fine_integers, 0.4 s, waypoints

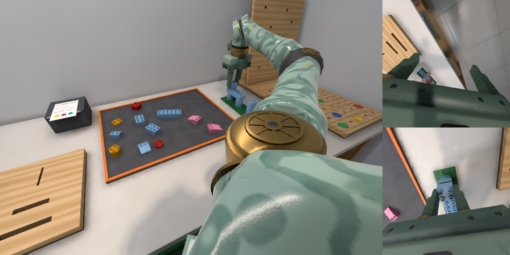R 227 -783 87, 2 -1 -100, -74 -68 0, 31. L 510 110 236, 1 0 -100, 0 100 0, 110. Base. Head -73 39. Camera 207 -82 389, 23 -74 -64, -96 -29 0
22748,-78339,8727,28712,-12623,356,3070,51040,11002,23614,-35,31357,-59,11000,0,0,0,-12728,6882

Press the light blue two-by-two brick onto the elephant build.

22709,-78292,8345,28719,-12615,349,120,51073,11007,23591,-36,31359,-57,11000,-16,-3,1,-12725,6881
